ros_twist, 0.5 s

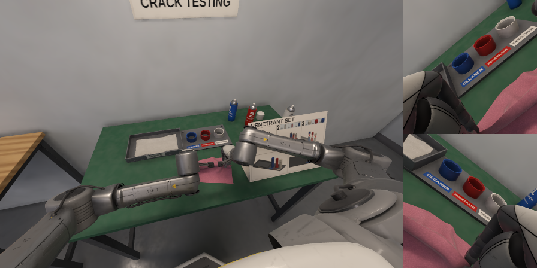R 485 -306 58, 0 0 -100, 98 -20 0, 0, tips 16 38 136, 19 54 135, 7 48 68, -11 47 60. L 525 -139 68, 3 0 -100, -97 23 -3, 0, tips 17 -40 136, 18 -55 135, 7 -49 68, -11 -47 60. Base. Head -22 44. Camera 131 -33 684, 67 -27 -70, -37 -93 0

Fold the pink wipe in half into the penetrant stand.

right_twist: {linear: {x: 0.003, y: -0.001, z: 0.007}, angular: {x: 0.00, y: -0.04, z: 0.00}}
right_gripper: {position: 0.000}
right_thumb: {thumb_x: 0.000, thumb_y: 0.000, thumb_z: 0.000}
right_index: {index_x: 0.000, index_y: 0.000, index_z: 0.000}
right_middle: {middle_x: 0.000, middle_y: 0.000, middle_z: 0.000}
right_ring: {ring_x: 0.000, ring_y: 0.000, ring_z: 0.000}
left_twist: {linear: {x: -0.002, y: 0.001, z: -0.008}, angular: {x: -0.01, y: 0.00, z: -0.01}}
left_gripper: {position: 0.000}
left_thumb: {thumb_x: 0.000, thumb_y: 0.000, thumb_z: 0.000}
left_index: {index_x: 0.000, index_y: 0.000, index_z: 0.000}
left_middle: {middle_x: 0.000, middle_y: 0.000, middle_z: 0.000}
left_ring: {ring_x: 0.000, ring_y: 0.000, ring_z: 0.000}
cmd_vel: {linear: {x: 0.000, y: 0.000}, angular: {z: 0.000}}
head: {pan: 0.00, tilt: 0.00}
